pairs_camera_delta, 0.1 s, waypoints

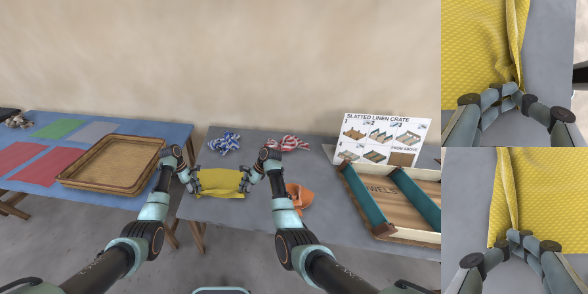R 110 210 732, -41 74 53, 2 -57 82, 0, tips 0 -4 145, 12 -3 146, -12 3 147. L -114 216 724, 42 81 41, -1 46 -89, 0, tips 0 4 142, 12 -4 144, -12 -5 145. Base. Head 0 42. Camera 671, 0 -74 -67

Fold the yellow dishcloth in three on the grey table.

R: position x=-1 y=+5 z=-5 rotation rx=-0.1 ry=+0.1 rz=+0.1 thumb thumb_x=+0 thumb_y=+14 thumb_z=-8 index index_x=+0 index_y=-8 index_z=-5 middle middle_x=+0 middle_y=-13 middle_z=-6 | L: position x=-1 y=+3 z=-3 rotation rx=-0.1 ry=+0.0 rz=+0.0 thumb thumb_x=+0 thumb_y=-21 thumb_z=-13 index index_x=+0 index_y=+16 index_z=-8 middle middle_x=+0 middle_y=+18 middle_z=-9 | base forward=+7 left=-5 turn_left=+0.4 | head pan=-0.3 tilt=+0.1
